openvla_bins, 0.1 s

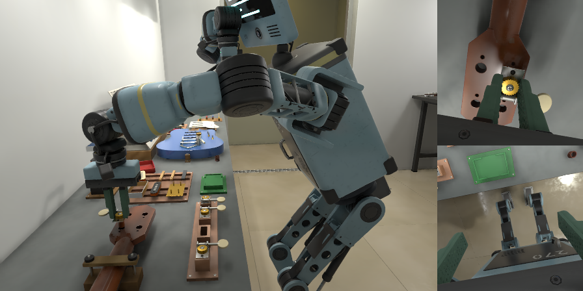R 35 -201 996, 4 96 28, -4 -28 96, 110. L -232 156 698, 5 96 28, -100 5 1, 19. Base. Camera 430, -4 -96 -28

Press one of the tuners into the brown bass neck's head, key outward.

128 128 128 128 128 128 255 128 130 129 128 128 128 0 128 128 128
